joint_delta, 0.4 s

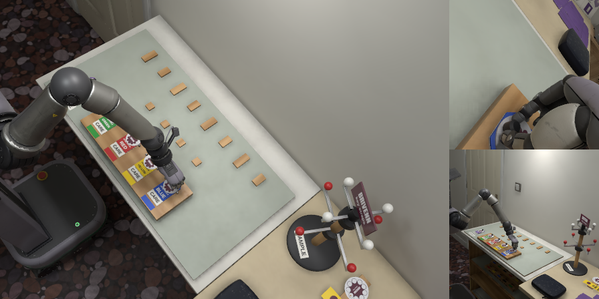R joints 143 9 -29 114 118 24 -60, 397 -435 53, 1 0 -100, -1 -100 0, 4, tips 13 26 104, 13 50 106, 5 36 59, -8 35 53. Torso joints 706. Base. Camera 110 -797 1314, 35 25 -90, 76 -64 11

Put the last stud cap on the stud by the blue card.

R500500500500500500500498t500501500i500498500m500500500r500500500
